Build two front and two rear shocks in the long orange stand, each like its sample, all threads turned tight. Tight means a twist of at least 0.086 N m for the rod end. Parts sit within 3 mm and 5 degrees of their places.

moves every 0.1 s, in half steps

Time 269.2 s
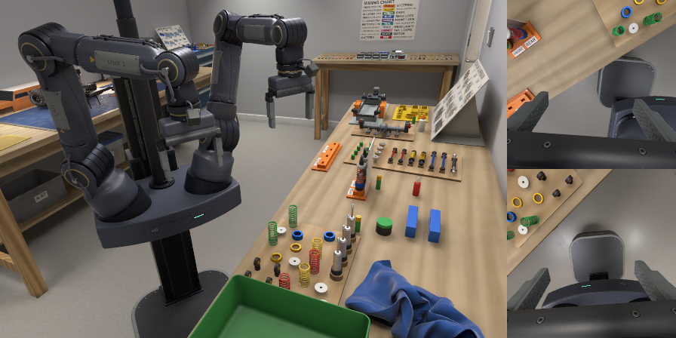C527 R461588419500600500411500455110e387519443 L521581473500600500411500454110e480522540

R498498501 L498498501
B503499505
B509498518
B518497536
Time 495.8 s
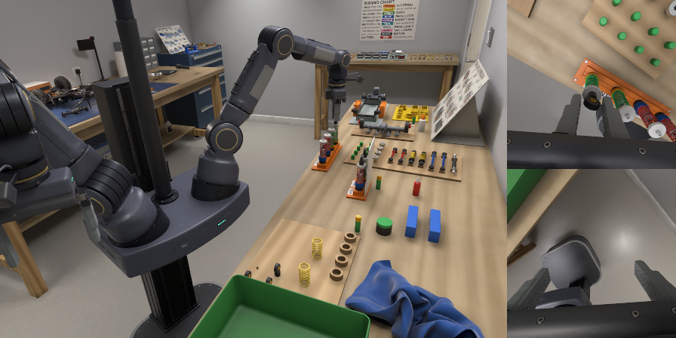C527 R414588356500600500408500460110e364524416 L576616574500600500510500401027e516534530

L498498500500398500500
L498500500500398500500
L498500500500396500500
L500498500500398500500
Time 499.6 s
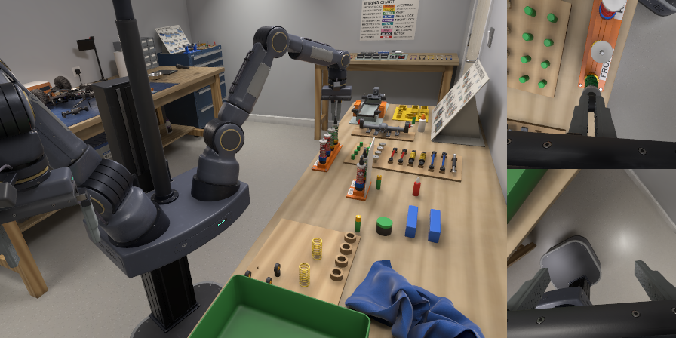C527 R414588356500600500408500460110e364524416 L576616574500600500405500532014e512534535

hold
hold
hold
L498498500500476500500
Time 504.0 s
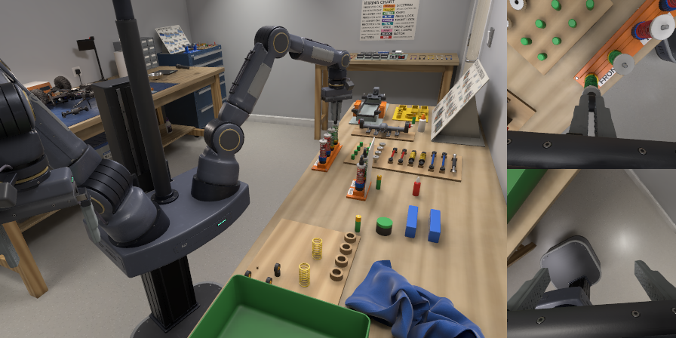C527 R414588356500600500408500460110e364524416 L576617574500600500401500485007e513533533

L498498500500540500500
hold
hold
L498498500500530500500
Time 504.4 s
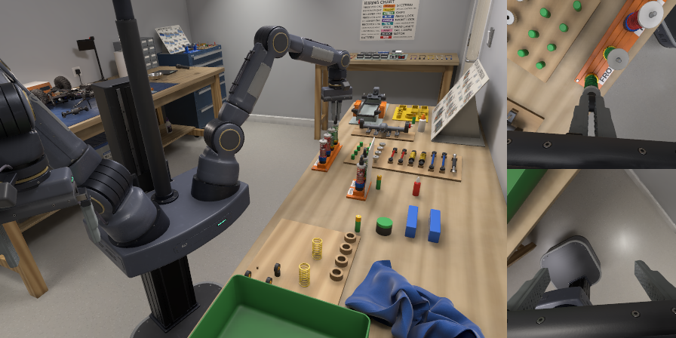C527 R414588356500600500408500460110e364524416 L576617574500600500400500498007e513533534

L498498500500560500500
L498498500500570500500
L498498500500568500500
L498498500500544500500
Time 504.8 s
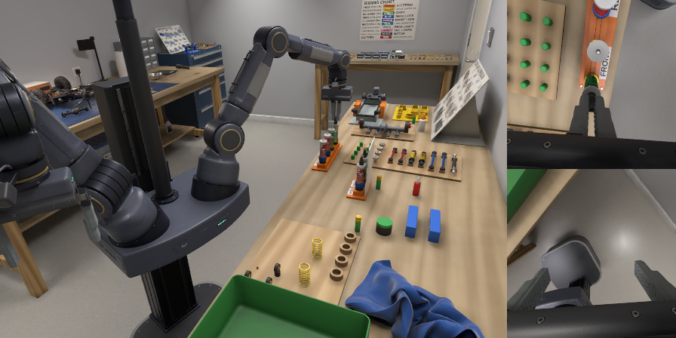C527 R414588356500600500408500460110e364524416 L576617574500600500410500543007e512534535

hold
hold
L498498500500520500508
L498498500500534500500
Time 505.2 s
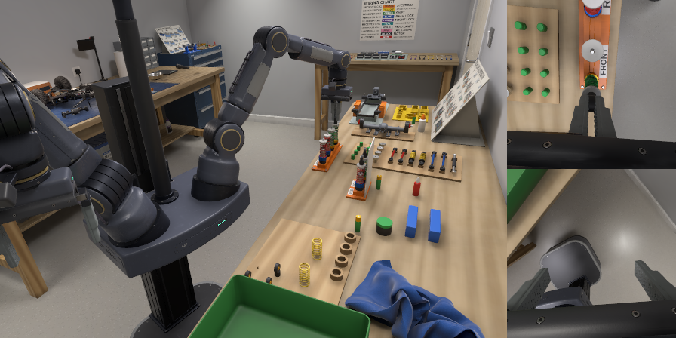C527 R414588356500600500408500460110e364524416 L576617574500600500415500553007e512534535

L496498500500524500500
hold
L498498500500504500508
hold
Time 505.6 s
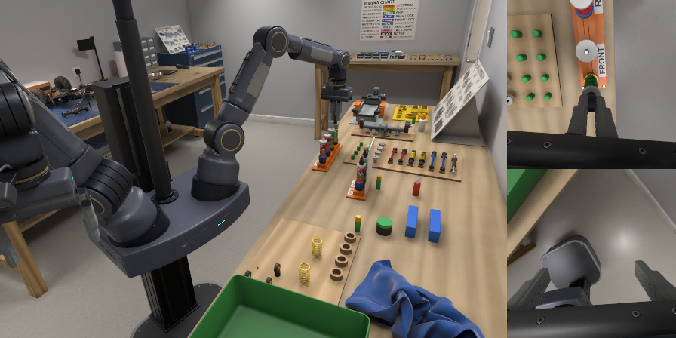C527 R414588356500600500408500460110e364524416 L576617574500600500419500559009e512534535

hold
hold
L498498500500500500518
hold
hold
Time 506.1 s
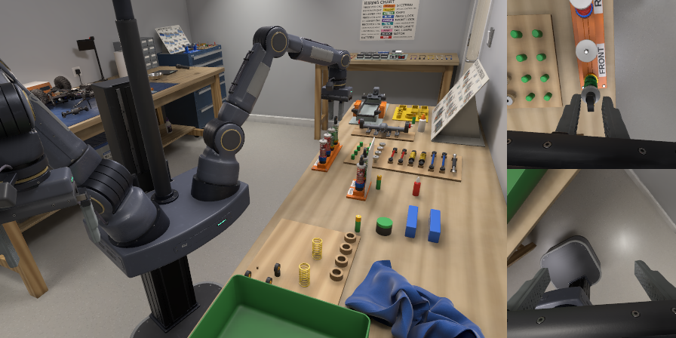C527 R414588356500600500408500460110e364524416 L576616574500600500419500559027e512534535

hold
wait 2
L498480498
L498464498500500500497
L494462492
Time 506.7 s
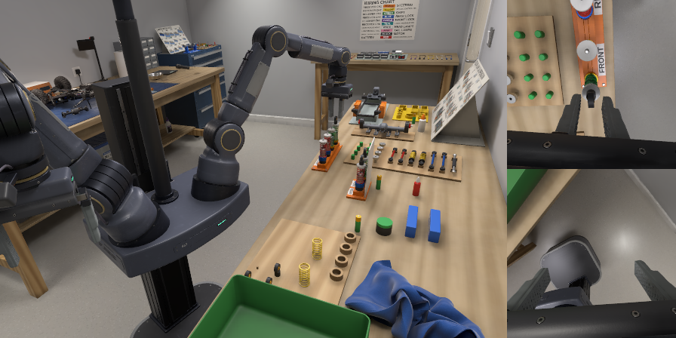C527 R414588356500600500408500460110e364524416 L576613574500600500419500559027e511533535

L490468480
L479478452
L469488427
L462492411
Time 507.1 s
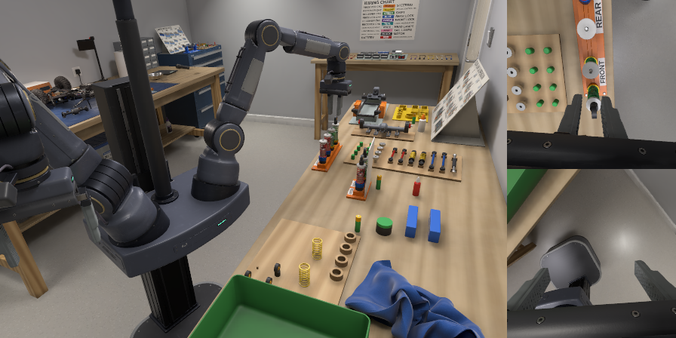C527 R414588356500600500408500460110e364524416 L572608564500600500419500559024e504527531

L460496405498498500500
L458498401498496500500
L460498401
L458498401500498500500
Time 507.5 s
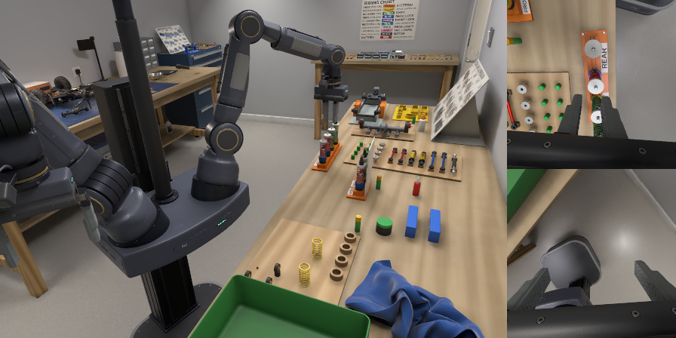C527 R414588356500600500408500460110e364524416 L563608542500600500418500558024e492521525

L460498401500496500500
L460498401
L460500403498498502500
L460500405498498502500
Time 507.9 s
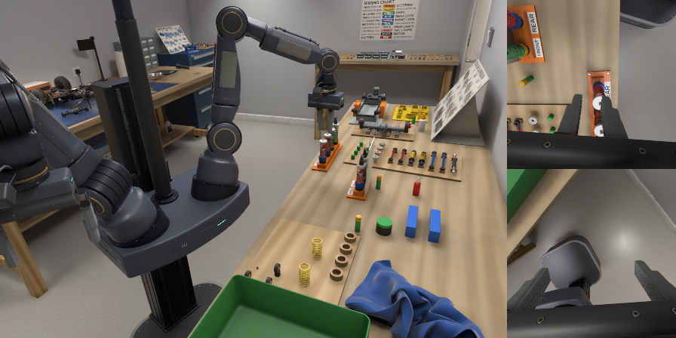C527 R414588356500600500408500460110e364524416 L554608520500600500417500556024e482518524

L458498401500496500500
L460498401
L460498403498498500500
L460500403498498502500
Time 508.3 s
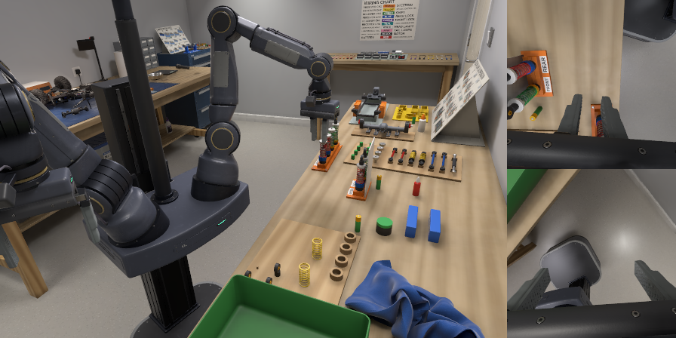C527 R414588356500600500408500460110e364524416 L545608498501600500416500554024e478518525

L460500403498496502500
L460500403
L460498401498498500500
L462498403500496500500
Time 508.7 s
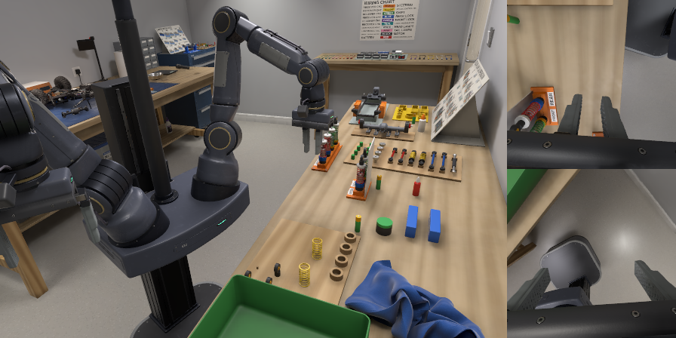C527 R414588356500600500408500460110e364524416 L536608477500600500415500552024e483519526

L460498401
L460500401498498500500
L460500403498496500500e576518475
L460498401e585524464
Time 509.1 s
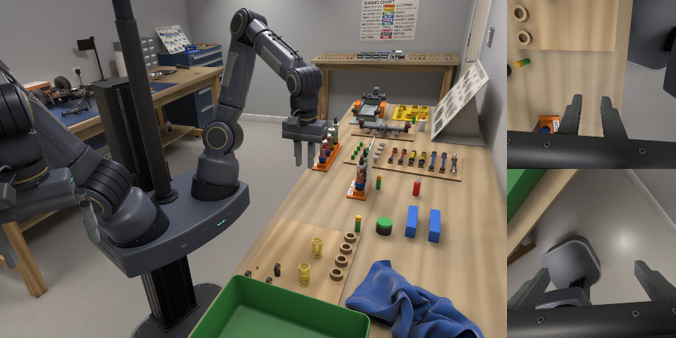C527 R414588356500600500408501460110e364524416 L528607455501600500414500550024e498522522

L460500401498496502500
L460500401
L460498403500496500500
L460500405
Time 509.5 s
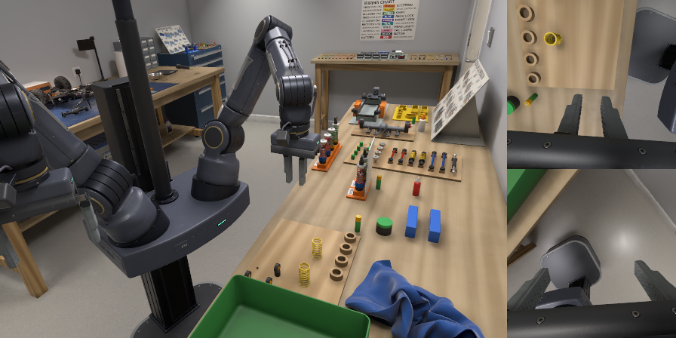C527 R414588356500600500408500460110e364524416 L519607433500600500412500548024e514528508

L460502403498498500500
L460508405498498500500
L460518409498496500500
L462534413
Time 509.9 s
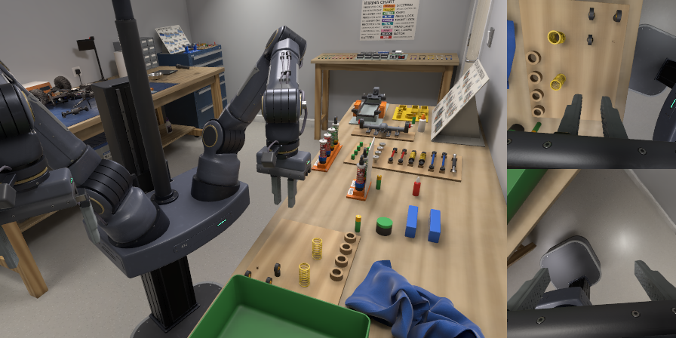C527 R414588356500600500408500460110e364524416 L510610411500600500411500546024e520534487

L466548419500498500500
L475562440
L485568462
L492556482e511528470
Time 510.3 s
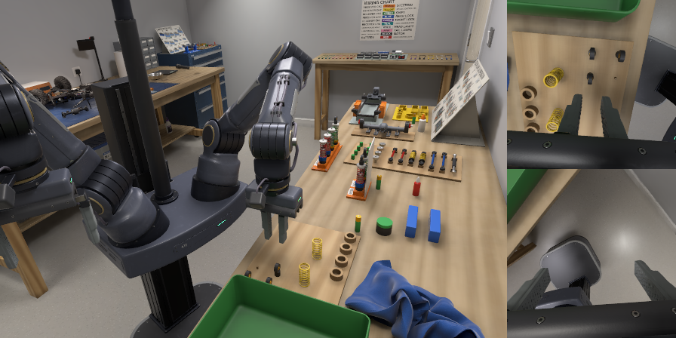C527 R414588356500600500408501460110e364524416 L504623397500600501411499545024e521542470

L498534496e510516488
L500516502498500500500e506508496
hold
hold
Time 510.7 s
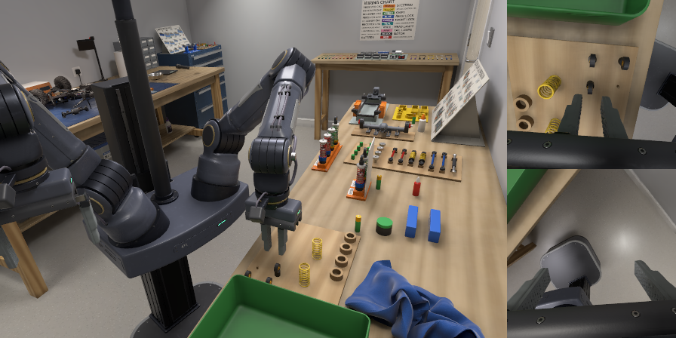C527 R414588356500600500408501460110e364525416 L504628396500600500411500545024e522544468

hold
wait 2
L502500504
L502500506
hold
